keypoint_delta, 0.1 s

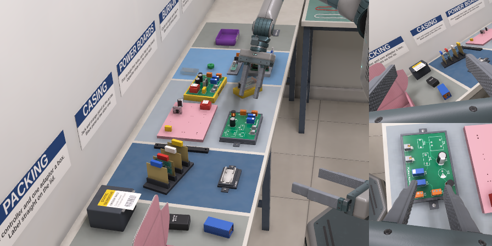R 177 1004 1804, -26 85 -46, -86 0 51, 49. L 253 834 1042, -77 7 64, 63 28 73, 128. Base. Camera 1871, -4 53 85, 100 7 0

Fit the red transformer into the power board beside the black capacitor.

R486489503472500504488500526 L500500500500500500500500500 B500500500
